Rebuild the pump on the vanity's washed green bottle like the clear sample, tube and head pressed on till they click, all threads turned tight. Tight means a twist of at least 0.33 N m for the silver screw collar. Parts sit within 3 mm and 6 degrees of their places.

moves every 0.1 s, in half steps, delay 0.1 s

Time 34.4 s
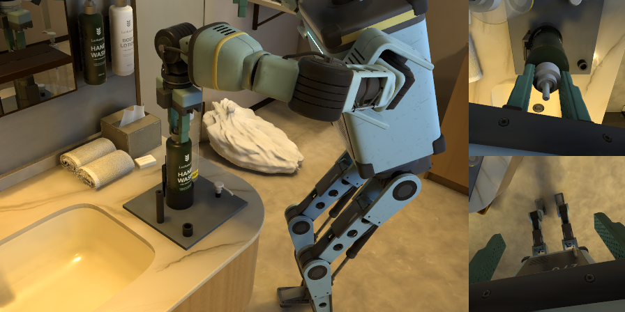C534 R505592568501600499490501599110e502572636 L474640482500600501560501420031e539586440

hold
hold
hold
hold
L500490500500482500500
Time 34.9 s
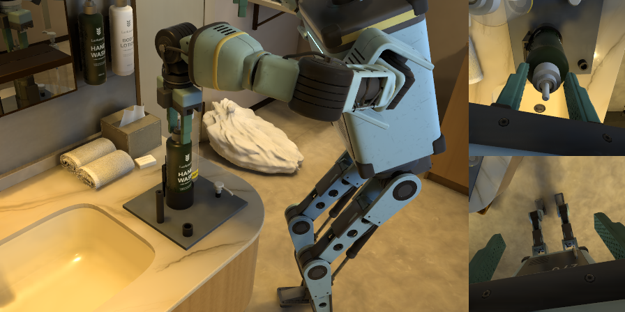C534 R505592568501600499490501599110e502572636 L474640482500600501559501419044e539586440

L500476500500462500500e502494501
L500462500500440500500e502486504
L500454500500426500500e502478507
L502454501500424500500
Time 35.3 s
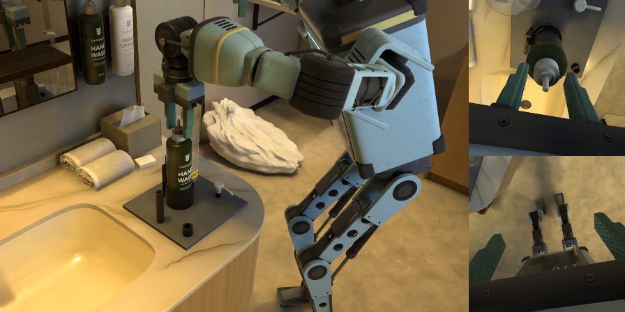C534 R505591568501600499490501599110e502572636 L474634482500600501582501443044e540582440

L509466502500428500500
L522478502502434501500
L536490503504434501497
L553498504506420502500e542500470
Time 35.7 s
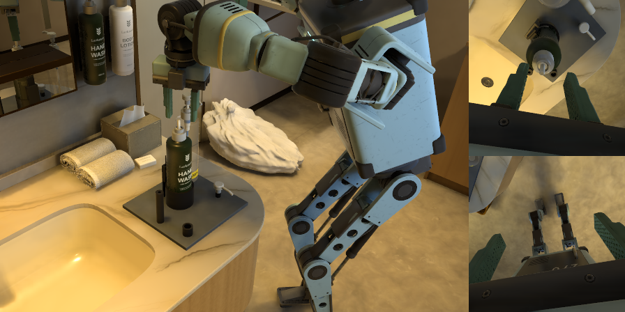C534 R505592568501600499490501599110e502572636 L477627483499600502600501493044e544579439

L566502507507408503496e554506461
L572506509509402505500e559506462
L571510508507404503500e556504468
L561524508507414501500e545514472
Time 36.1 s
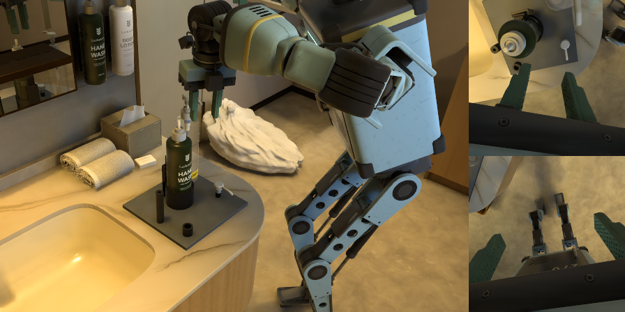C534 R505591568501600499490501599110e502572636 L490627484494600505587502550039e553579433

L547538509506426502500
L528562510504450501500
L510582510503472500500
L498598509503488500500
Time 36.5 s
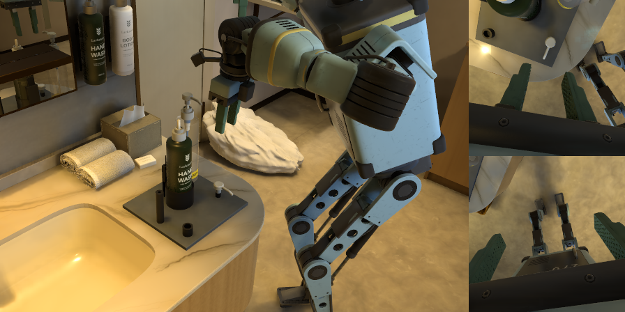C534 R506591568501600499490501599110e502572636 L500638486490599505547500588039e560584428

L491604508
L488606508500500500500e468536505
L487604510
L489588507
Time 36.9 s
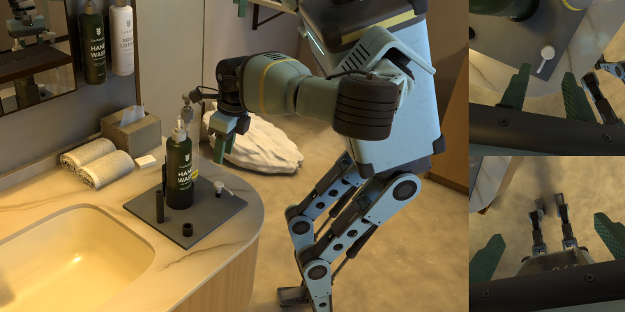C534 R505591568501600499490501599110e502572636 L499658488490599506544499590039e555589428

L493564505
L496536502
L499512502
hold
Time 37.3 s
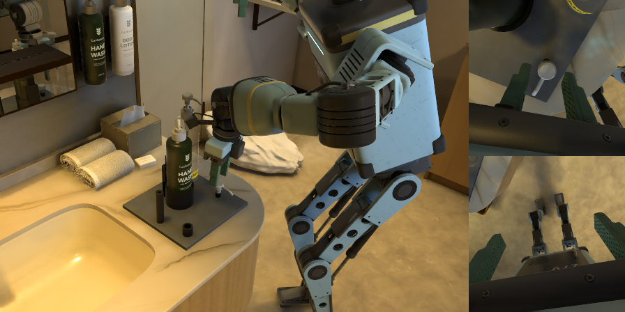C534 R505592568501600499490501599110e502572636 L497673489490599506544499590039e550593430

hold
L500514500
L502528501
L503532500
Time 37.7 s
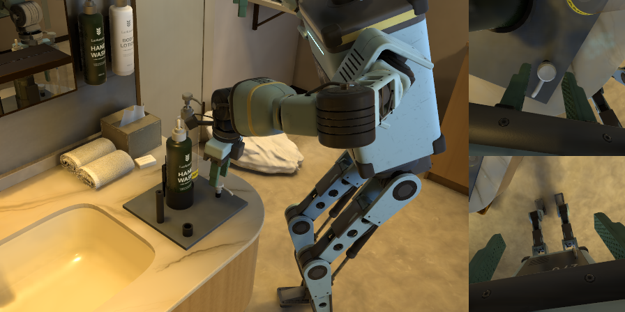C534 R506591568501600499490501599110e502572636 L497674489490599506544499590039e550594430

L501526498
L500516500
hold
hold
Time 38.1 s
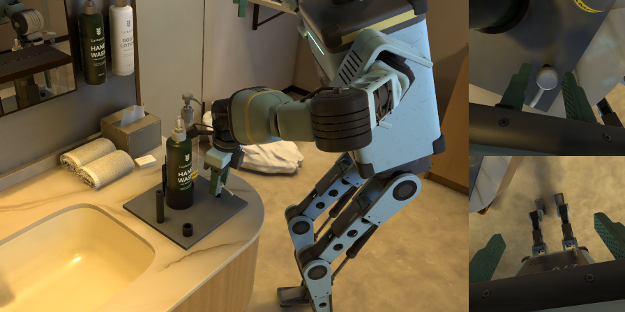C534 R505592568501600499490501599110e502572636 L498680489490599506544499590039e548595431

L500500500500500500461
hold
hold
hold
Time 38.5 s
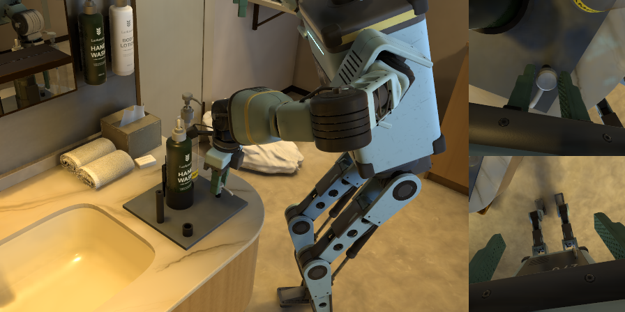C534 R505592568501600499490501599110e502572636 L498680490490599506544499590024e548595431

hold
hold
L500472500e509496495
L500442500
L503418500
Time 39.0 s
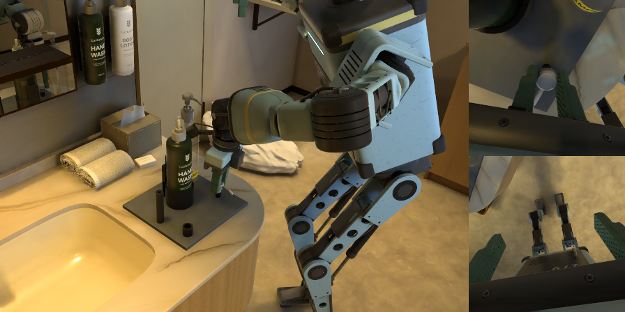C534 R505592568501600499490501599110e502573636 L498676490490599506544499590023e550594430

L504406501
L505400504
L503400503500502500500e518470499
L502400501500504500500e516476500
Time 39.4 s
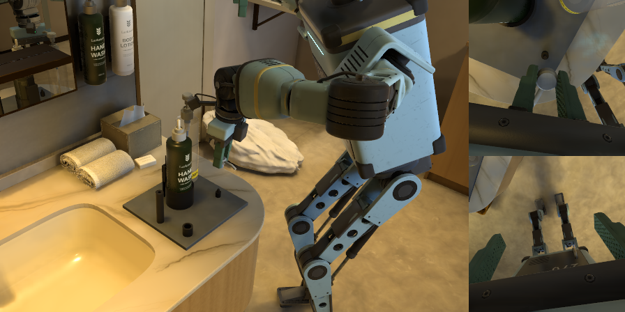C534 R506591568501600499490501599110e502572636 L498655490490599506544499590023e555586429

L500400500
L496402499500502500500
L485404496500504500500
L463422488
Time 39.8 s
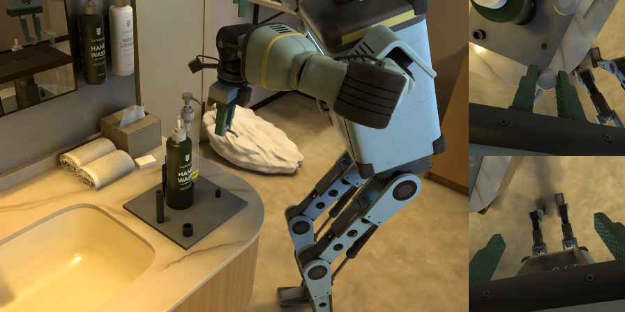C534 R505592568501600499490501599110e502572636 L498633490489599506547499588023e557579431

L440444482500502500500
L419470476500502500500e457490527
L410490474
L425502478
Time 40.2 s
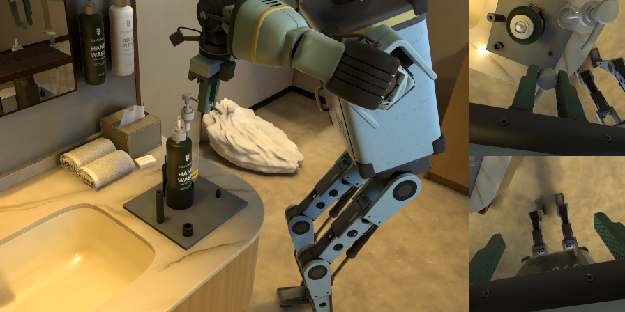C534 R506591568501600499490501599110e502572636 L484623486490599507548499588023e550576436

L446504485499502502500
L471502492
L490500497
hold
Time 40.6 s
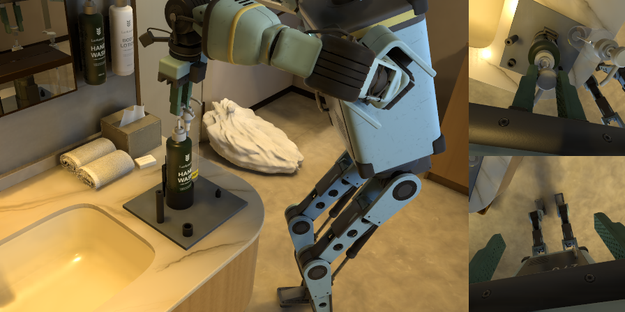C534 R505592568501600499490501599110e502572636 L474623483490599506549499587023e545575439

hold
L500508500
L500516500
L500522500
